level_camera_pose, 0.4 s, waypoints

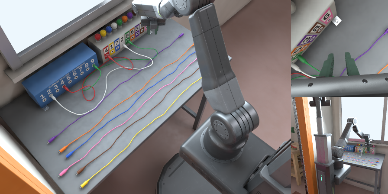R 34 953 990, -1 99 17, 100 0 7, 25. Base. Camera 1847, 0 84 54, 100 0 0
R509738498499599517600500507025 B500500500

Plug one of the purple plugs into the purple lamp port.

R533741507506599516593500464024
